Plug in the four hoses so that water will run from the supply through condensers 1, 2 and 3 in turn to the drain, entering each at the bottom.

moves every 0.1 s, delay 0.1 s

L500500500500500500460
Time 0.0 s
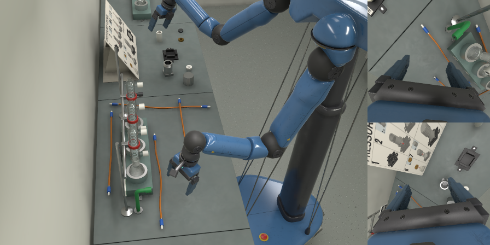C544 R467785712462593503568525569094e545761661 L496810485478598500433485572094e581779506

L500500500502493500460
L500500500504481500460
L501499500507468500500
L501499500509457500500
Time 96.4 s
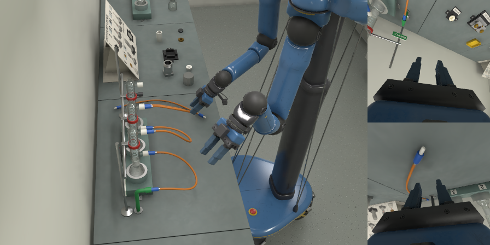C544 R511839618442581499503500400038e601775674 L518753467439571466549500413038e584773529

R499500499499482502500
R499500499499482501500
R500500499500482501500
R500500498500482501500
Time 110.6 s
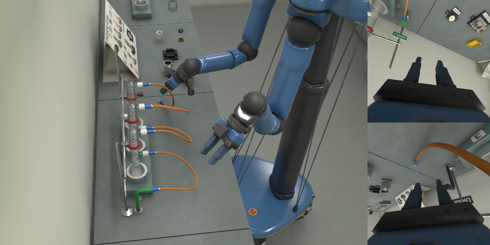C544 R478820629451580534443500418038e574776652 L518753467439571465549500413038e584773529

R496542522500514500500
R497534518500511500500
R498526513500509500500
R498516508500506500500
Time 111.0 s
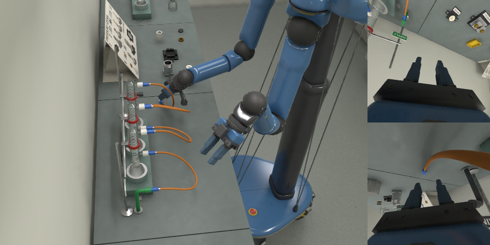C544 R476836637458580543429500430038e569775651 L518753467439571466549500413038e584773529

R499508505500503500500
R500503502
R500501500
hold
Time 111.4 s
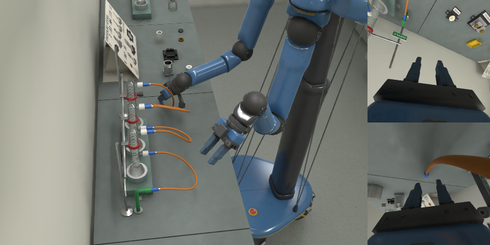C544 R476838639459580544427500432038e568775650 L518753467439571466549500413038e584773529

R500500500
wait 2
R495514507
R490527514500501501500
R491524513
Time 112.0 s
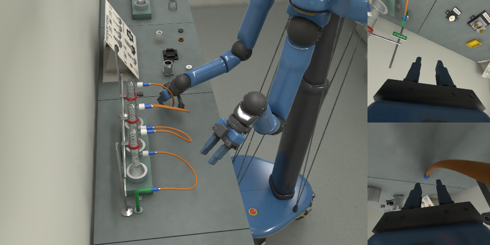C544 R473844642459580545426500433038e566774650 L518753467439571466549500413038e584773529

R496516507
R498508503
R500502501
hold
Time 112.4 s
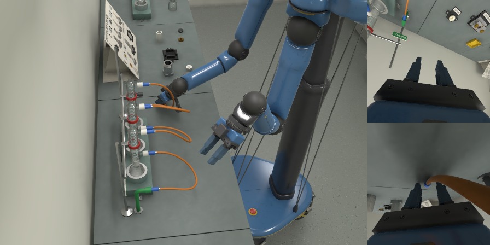C544 R472849644459580545426500433038e564774649 L518753467439571465549500413038e584773529

hold
R500500500500500500462
R500500500
hold
hold
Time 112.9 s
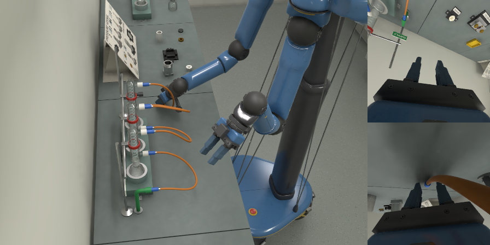C544 R472849644459580545426500433038e564774649 L518753467439571466549500413038e584773529

hold
hold
hold
hold
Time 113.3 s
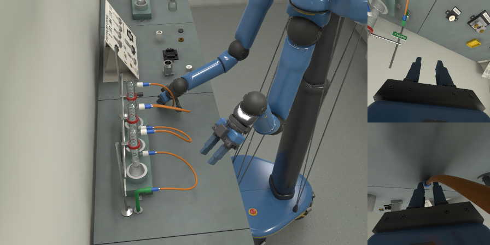C544 R472849644459580545426500433017e564774649 L518753467439571466549500413038e584773529

hold
hold
R500498500500499500500
R500488499501496500500
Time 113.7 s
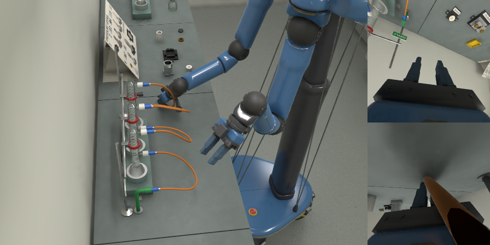C544 R472849644459580544426500432013e564774649 L518753467439571466549500413038e584773529

R500477497501492501500
R501471494502488503500
R503471491503485504500
R503475489504483504500
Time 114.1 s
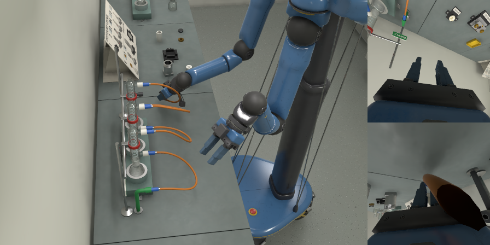C544 R473837641449577538440499420013e573776653 L518753467439571466549500413038e584773529

R503480488504483505500
R503484487503483505500
R503486487502483505500
R502487487502484506500
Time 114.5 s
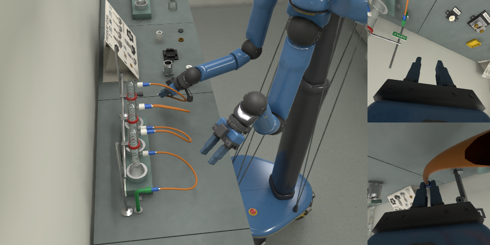C544 R474830636436572528460500409013e580777657 L518753467439571466549500413038e584773529

R502487487502484506500
R502488487501483505500
R500490487501483505500
R495491487500483505500
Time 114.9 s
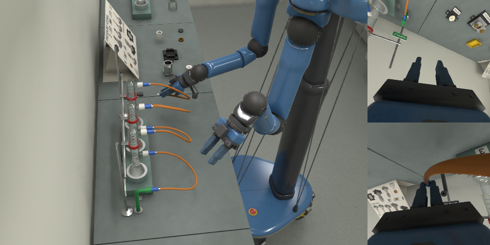C544 R475825630425565512484500401013e588777661 L518753467439571466549500413038e584773529

R489491488500483505500
R486493491500486504500
R486496493500490503500
R489498495500493502500
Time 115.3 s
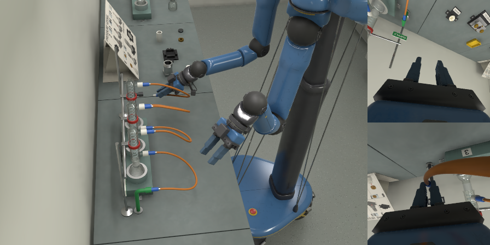C544 R469821625420560493509500400013e589777661 L518753467439571466549500413038e584773529

R493499498500496501500
R496499499
hold
hold
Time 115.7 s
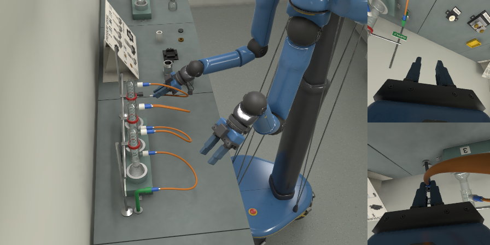C544 R467821624420559490512501401013e587777661 L518753467439571466549500413038e584773529

hold
hold
R490495502
R481491504499499500500
R481494503
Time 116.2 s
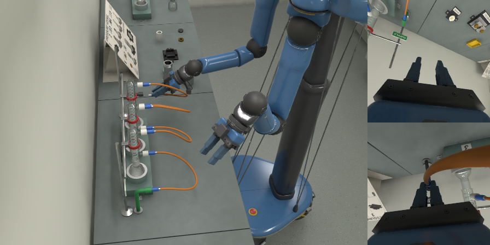C544 R464819625420559490513500401013e586777660 L518753467439571465549500413038e584773529

R484498500500500500500
R486499498
R488499498500500501500
R488498498500500502500
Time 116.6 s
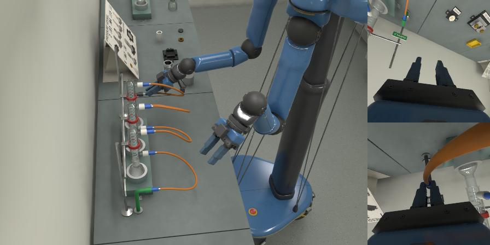C544 R457819625420559490513500401013e579777658 L518753467439571466549500413038e584773529

R484498498499500503500
R482498497499500504500
R479498497
R479498497
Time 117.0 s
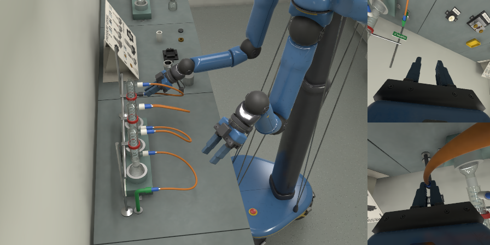C544 R456819625420559489513500401013e577777657 L520752467438571465549500413038e584773529

R481498498
R493498499500500501500
R502498500500500499500
R504499500
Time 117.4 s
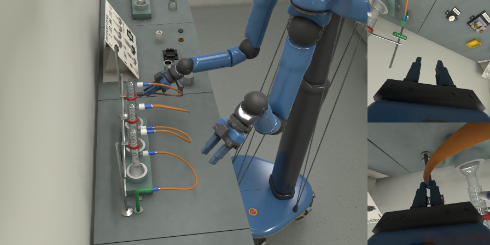C544 R455819625421560490513500401013e577777657 L518753467439571465549500413038e584773529

hold
hold
hold
R503499500500500500525
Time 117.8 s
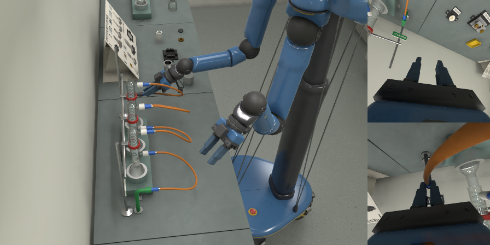C544 R455819625420560490513500401013e577777657 L518753467439571465549500413038e584773529

hold
hold
hold
R503498500
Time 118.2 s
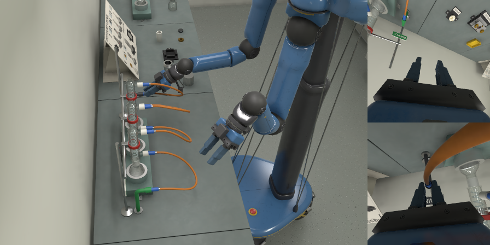C544 R456819625420560490513500401026e578777657 L518753467439571466549500413038e584773529

hold
R501499500
R506494502
R514487506
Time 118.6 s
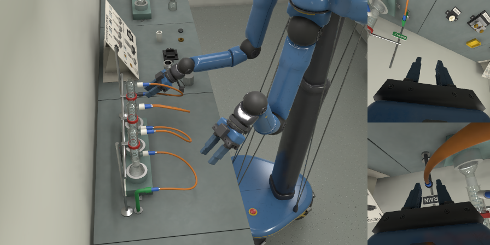C544 R457818625420560490513500401038e578777657 L518753467439571466549500413038e584773529

R520478510
R522471513
R518466516
R512465517
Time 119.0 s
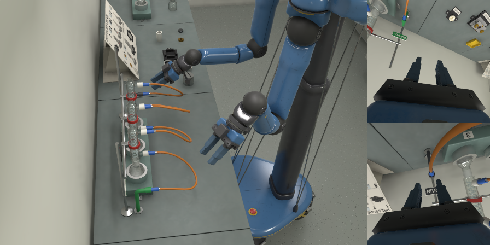C544 R465807630420560489513500401038e587777660 L518753467439571466549500413038e584773529

R508468514
R507474511
R505480508
R503485506
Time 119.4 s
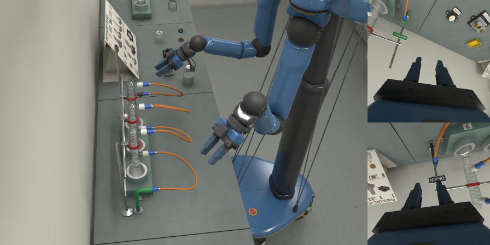C544 R469794635420560489513500401038e591777662 L518753467439571466549500413038e584773529

R502492504
hold
hold
hold
hold
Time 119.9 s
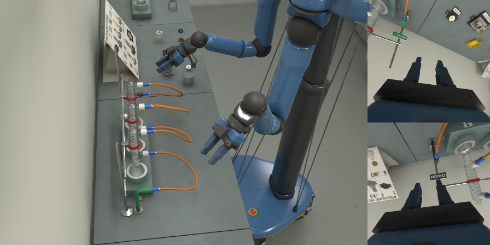C544 R470791637420560490513500401038e591777662 L518753467439571465549500413038e584773529

hold
hold
R500499500
hold
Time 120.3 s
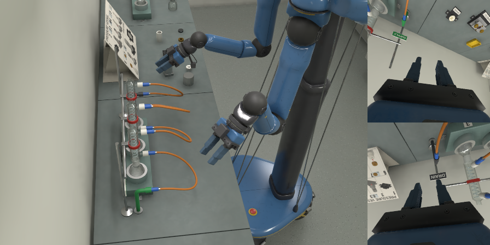C544 R470791637420560490513500401038e591777662 L518753467439571466549500413038e584773529

hold
hold
hold
hold
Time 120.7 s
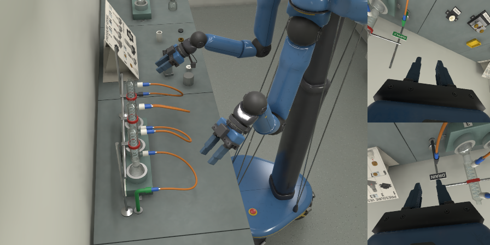C544 R470791637420560490513500401038e591777662 L518753467439571466549500413038e584773529

done
